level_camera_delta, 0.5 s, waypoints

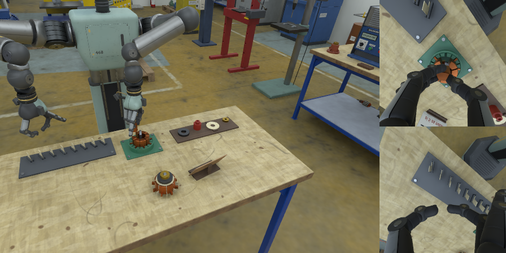R -560 616 794, -1 100 0, 39 0 92, 15, tips 0 -17 129, 23 101 131, 0 15 130, -23 101 131. L -209 641 920, -2 100 -6, 37 6 93, 12, tips 0 15 144, 23 -2 145, 0 -15 146, -23 -78 145. Base. Camera 771, 3 57 82, 100 -5 0

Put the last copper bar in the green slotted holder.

R500500500500500500501t500500500i500502498m500500501r500503497 L500508499500500500488t500487494i500503498m500516493r500499500 B500500500
